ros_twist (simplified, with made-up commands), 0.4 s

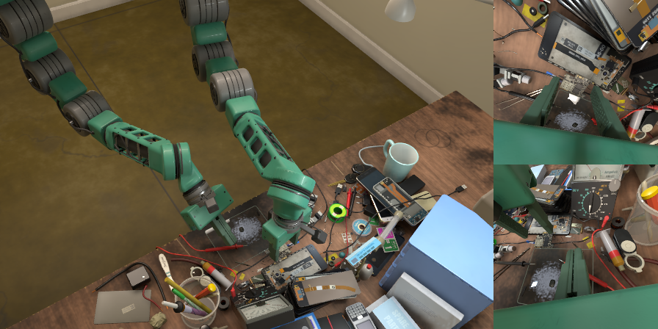R 618 206 55, 65 45 -61, 57 -82 0, 0. L 638 325 34, 4 5 -100, 51 -86 -2, 56. Base. Camera 1097 78 992, -60 18 -78, 22 97 5

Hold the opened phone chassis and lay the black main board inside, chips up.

right_twist: {linear: {x: 0.000, y: 0.000, z: 0.000}, angular: {x: 0.00, y: 0.00, z: 0.00}}
right_gripper: {position: 0.000}
left_twist: {linear: {x: -0.011, y: -0.009, z: -0.007}, angular: {x: 0.01, y: 0.00, z: -0.45}}
left_gripper: {position: 0.056}
cmd_vel: {linear: {x: 0.000, y: 0.000}, angular: {z: 0.000}}
